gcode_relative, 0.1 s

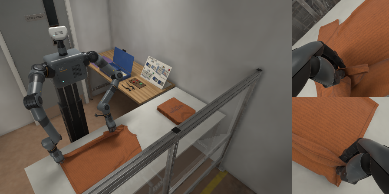R 402 -325 846, -41 15 -90, 91 0 -42, 0, tips 18 47 120, 25 58 125, 6 55 124, -13 51 121. L 453 107 914, -15 1 -99, -99 1 15, 0, tips 16 -45 120, 25 -60 124, 6 -59 123, -13 -56 120. Base. Camera 1533 -473 2195, -58 54 -60, 67 74 2

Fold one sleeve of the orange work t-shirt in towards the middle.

T2 G91 G1 X7.7 Y-0.2 Z-3.6 A0.2 B0.9 C0.3 S0.0
